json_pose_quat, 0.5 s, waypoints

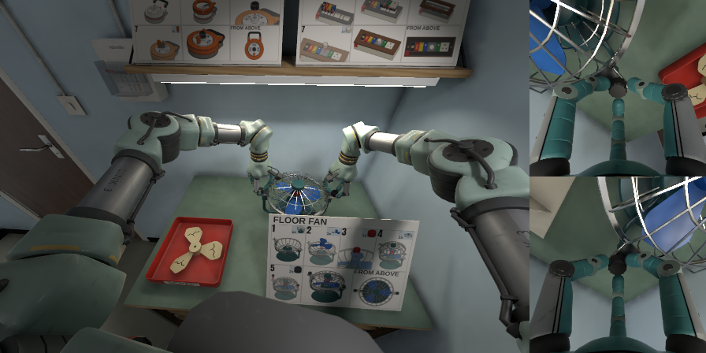R 651 -145 1038, 0 1 -100, 92 39 0, 28, tips 0 -22 145, 19 10 146, -19 12 146. L 600 150 1039, 0 0 -100, -100 -1 0, 28, tips 0 23 145, 19 -9 145, -20 -10 146. Base. Head 13 41. Camera 111 20 1542, 74 17 -66, 22 -98 0
{"right": {"position": [0.651, -0.145, 1.038], "rotation": [0.003, -0.553, -0.833, -0.002], "gripper": 0.028, "thumb": [0.000, -0.022, 0.145], "index": [0.019, 0.010, 0.146], "middle": [-0.019, 0.012, 0.146]}, "left": {"position": [0.600, 0.150, 1.039], "rotation": [0.000, 0.709, -0.705, 0.003], "gripper": 0.028, "thumb": [0.000, 0.023, 0.145], "index": [0.019, -0.009, 0.145], "middle": [-0.020, -0.010, 0.146]}, "base": [0.000, 0.000, 0.000], "head": [0.223, 0.711]}

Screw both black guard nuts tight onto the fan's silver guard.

{"right": {"position": [0.651, -0.147, 1.046], "rotation": [0.001, -0.203, -0.979, -0.003], "gripper": 0.035, "thumb": [0.000, -0.026, 0.146], "index": [0.023, 0.013, 0.147], "middle": [-0.022, 0.013, 0.147]}, "left": {"position": [0.599, 0.148, 1.045], "rotation": [-0.001, 0.841, -0.541, 0.001], "gripper": 0.034, "thumb": [0.000, 0.025, 0.146], "index": [0.023, -0.013, 0.146], "middle": [-0.022, -0.012, 0.146]}, "head": [0.221, 0.710]}
